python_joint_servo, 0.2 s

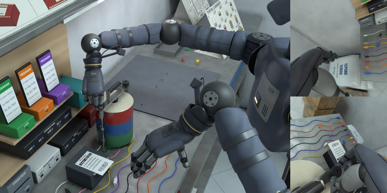R joints 91 31 -89 55 117 -82 -67, 633 -195 224, -3 -14 -99, 0 99 -14, 12, tips 15 27 124, 15 64 125, 6 43 73, -10 40 65, -21 39 59. L joints 77 60 -42 123 72 -103 50, 475 270 374, 0 0 -100, -100 0 0, 96, tips 15 12 123, 21 -106 124, 4 -106 125, -13 -107 122, -28 -104 102. Torso joints 777. Base. Camera 575 861 973, -8 -82 -56, -100 9 2
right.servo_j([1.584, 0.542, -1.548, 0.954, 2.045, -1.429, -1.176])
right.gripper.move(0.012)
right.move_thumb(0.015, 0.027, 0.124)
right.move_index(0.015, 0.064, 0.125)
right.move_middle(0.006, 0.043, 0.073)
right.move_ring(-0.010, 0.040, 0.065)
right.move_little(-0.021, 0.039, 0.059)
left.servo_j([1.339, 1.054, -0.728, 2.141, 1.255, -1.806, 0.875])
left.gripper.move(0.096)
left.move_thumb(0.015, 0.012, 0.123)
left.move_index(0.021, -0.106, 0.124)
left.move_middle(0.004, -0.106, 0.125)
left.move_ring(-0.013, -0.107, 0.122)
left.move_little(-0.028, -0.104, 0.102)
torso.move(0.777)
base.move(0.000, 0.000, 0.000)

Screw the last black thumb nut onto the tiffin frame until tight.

right.servo_j([1.585, 0.571, -1.565, 1.010, 2.031, -1.371, -1.095])
right.gripper.move(0.000)
right.move_thumb(0.017, 0.043, 0.120)
right.move_index(0.018, 0.048, 0.120)
right.move_middle(0.006, 0.043, 0.070)
right.move_ring(-0.010, 0.040, 0.062)
right.move_little(-0.020, 0.039, 0.057)
left.servo_j([1.323, 1.062, -0.730, 2.152, 1.248, -1.792, 0.879])
torso.move(0.783)
